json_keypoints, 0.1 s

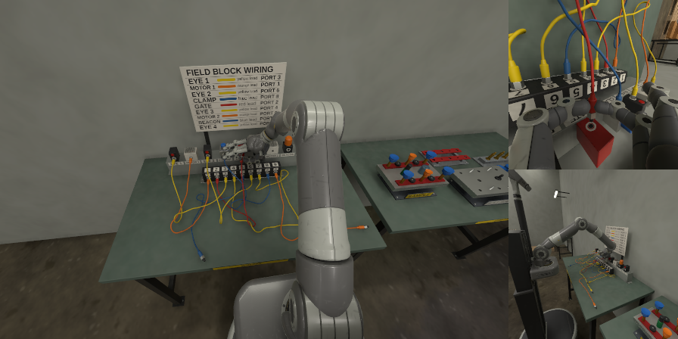R 724 115 128, 7 65 -76, 2 76 65, 5, tips 0 -17 157, 30 94 176, 0 12 159, -30 95 177. Base. Head -8 47. Camera 19 146 815, 67 -9 -73, -14 -99 0
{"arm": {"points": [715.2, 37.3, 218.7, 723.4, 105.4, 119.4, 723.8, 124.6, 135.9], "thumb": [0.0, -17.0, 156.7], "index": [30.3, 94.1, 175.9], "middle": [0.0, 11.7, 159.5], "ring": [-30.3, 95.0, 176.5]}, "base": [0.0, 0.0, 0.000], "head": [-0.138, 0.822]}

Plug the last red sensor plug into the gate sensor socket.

{"arm": {"points": [717.2, 37.1, 218.6, 725.5, 107.2, 121.0, 725.9, 122.4, 134.0], "thumb": [0.0, -3.8, 149.7], "middle": [0.0, -8.4, 145.9], "ring": [-30.3, 94.9, 176.6]}}
